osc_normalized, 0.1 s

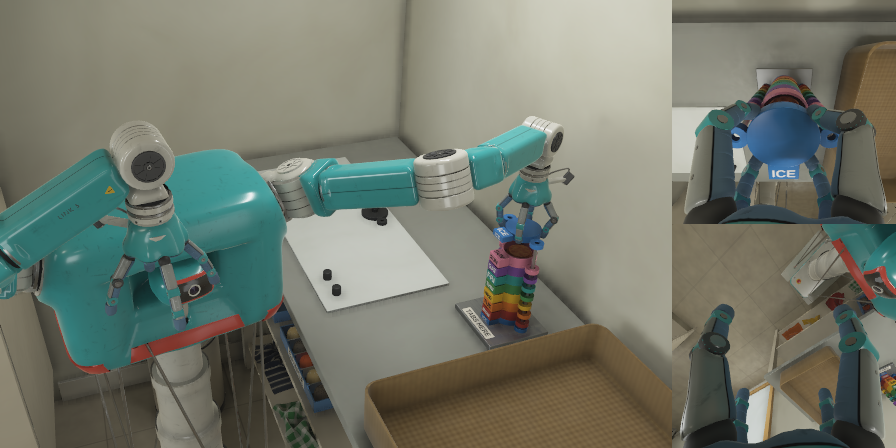R 346 -78 1313, 0 0 -100, 0 100 0, 126, tips 0 -73 123, 72 0 123, 0 72 123, -72 0 123. L 225 710 1112, 0 -1 -100, 80 60 -1, 68, tips 0 40 123, 41 0 123, 0 -41 123, -41 0 123. Base. Camera 1149 -239 1925, -74 40 -54, 47 88 0

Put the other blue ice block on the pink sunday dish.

[0.000, 0.000, 0.000, 0.000, 0.000, 0.000, -1.00, 0.000, 0.000, 0.000, 0.000, 0.000, 0.000, 0.000, 0.000, 0.000, 0.000, 0.000, 0.000, 0.000, 0.001, -0.052, 0.000, 0.000, 0.000, 0.15, 0.000, 0.000, 0.000, 0.000, 0.000, 0.000, 0.000, 0.000, 0.000, 0.000, 0.000, 0.000, 0.000, 0.000, 0.000]
